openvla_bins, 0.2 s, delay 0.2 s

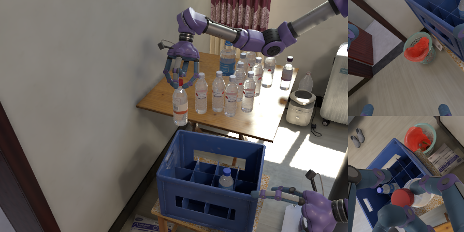R 23 -127 1293, -14 99 7, 28 -3 96, 2, tips 0 -47 179, 21 1 173, 0 -26 113, -21 1 173. L 304 313 954, -76 29 58, 33 -60 73, 195, tips 0 110 179, 110 0 179, 0 -110 179, -110 0 179. Camera 1674, -5 -80 -60

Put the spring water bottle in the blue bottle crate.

141 159 114 129 119 121 2 128 128 128 128 128 128 128 128 128 128 128 128 128 128 128 128 128 128 255 128 128 128 128 128 128 128 128 128 128 128 128
